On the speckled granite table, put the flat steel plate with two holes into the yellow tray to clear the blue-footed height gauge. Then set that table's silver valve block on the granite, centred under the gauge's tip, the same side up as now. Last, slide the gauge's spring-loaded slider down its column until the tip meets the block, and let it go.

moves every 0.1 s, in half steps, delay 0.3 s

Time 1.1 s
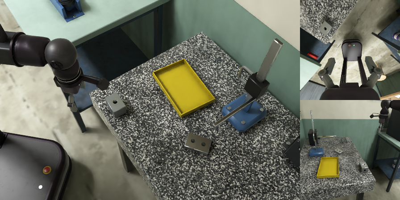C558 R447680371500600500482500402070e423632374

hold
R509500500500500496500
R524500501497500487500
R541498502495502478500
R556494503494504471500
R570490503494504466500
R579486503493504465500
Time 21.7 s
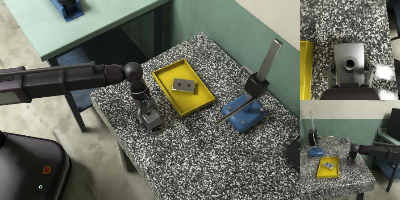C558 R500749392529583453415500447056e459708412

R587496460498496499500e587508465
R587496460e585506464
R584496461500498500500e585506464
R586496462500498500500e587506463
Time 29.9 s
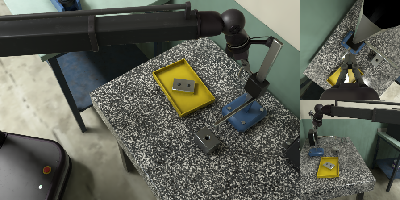C558 R579691409543590490478500403000e532647409

hold
hold
hold
hold
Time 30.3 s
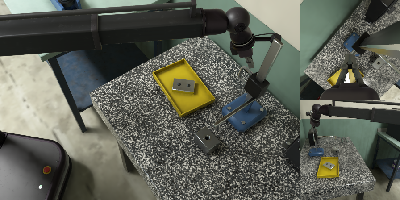C558 R582691411543590491481500402000e536647411

R500502500
R500514500e500514500
R500530500e500530500
R500544500e503540499
R500554500e505544498
R500556500e505544498
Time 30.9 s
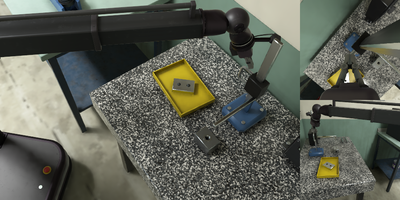C558 R582692411543590491481500402000e536648411

R500554500e503544499
R500556500e503544499
R500554500e503542499
R500554500e501542498
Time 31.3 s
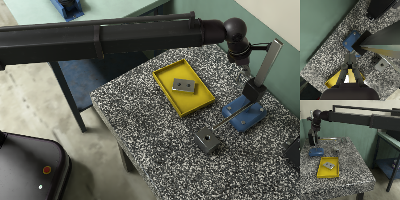C558 R582702411542590492481500402000e536658411

R500550500e500542500
R500542500e496542500
R500526500e496528500
hold
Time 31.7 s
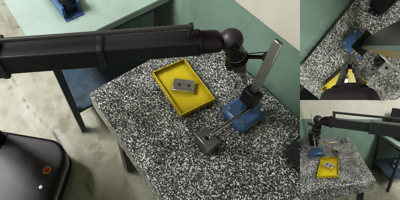C558 R582712411542590492481500402000e537668411

hold
hold
R500504500
R500510500e501510498
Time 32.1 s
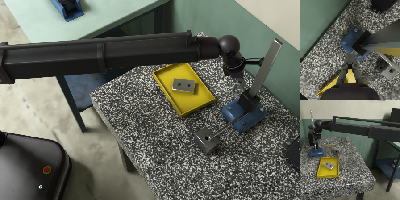C558 R582718411544590491481500402000e536674411

R500510500e501510498
hold
hold
hold
